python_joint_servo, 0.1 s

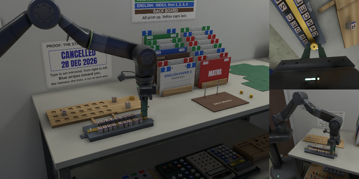R joints 33 67 41 0 72 -168, 613 -444 897, 0 0 -100, 71 70 0, 26. Torso joints 481. Base. Camera -112 -1001 1343, 72 60 -36, 64 -77 0
arm.servo_j([0.583, 1.161, 0.717, -0.002, 1.257, -2.932])
arm.gripper.move(0.026)
torso.move(0.481)
base.move(0.000, 0.000, 0.000)

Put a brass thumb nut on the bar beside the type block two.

arm.servo_j([0.582, 1.166, 0.719, -0.002, 1.249, -2.931])
arm.gripper.move(0.000)
